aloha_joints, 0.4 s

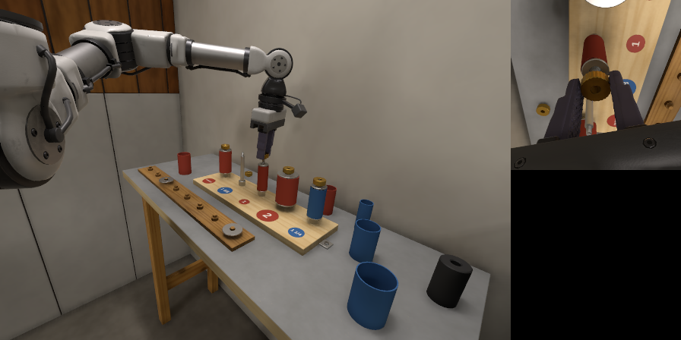R joints -37 109 90 103 74 90 29, 715 -117 147, 2 10 -99, -100 9 -1, 27. Torso joints 586. Base. Camera 137 -335 327, 86 36 -35, 40 -92 4
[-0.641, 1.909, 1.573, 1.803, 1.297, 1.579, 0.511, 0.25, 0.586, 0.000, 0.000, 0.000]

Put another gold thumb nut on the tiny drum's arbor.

[-0.640, 1.901, 1.583, 1.809, 1.307, 1.570, 0.507, 0.19, 0.586, 0.000, 0.000, 0.000]
